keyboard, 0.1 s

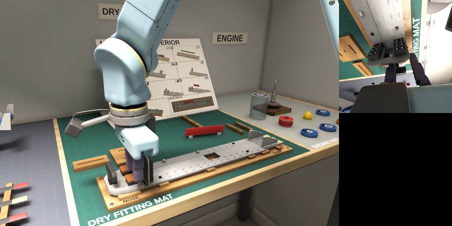R -68 235 385, 0 100 0, 47 0 -89, 28. Camera 287, 0 32 95, 100 -1 0

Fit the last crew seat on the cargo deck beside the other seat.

> a1 r2 w1 z6
